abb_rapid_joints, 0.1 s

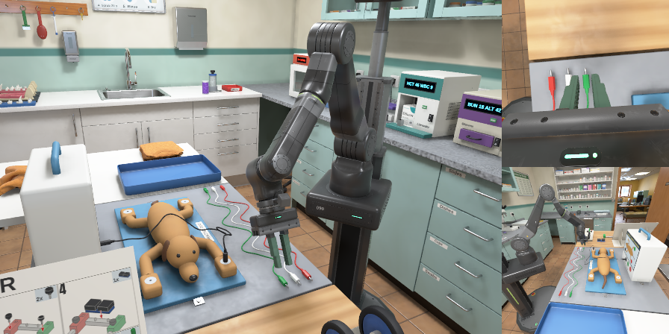R joints 9 47 83 41 43 -90, 612 -35 62, 30 40 -87, 80 -61 0, 18. Torso joints 495. Base. Camera 1307 223 583, -83 -42 -35, -46 89 2
MoveAbsJ [8.7,46.6,83.1,40.7,42.7,-90.1], vmax, fine, tool0;
g_MoveTo 18.1;
Set_torso [495.2];
Set_base [0.0,0.0,0.0];

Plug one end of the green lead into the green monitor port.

MoveAbsJ [8.6,46.6,83.0,40.5,42.6,-89.8], vmax, fine, tool0;
Set_base [0.1,0.0,0.0];
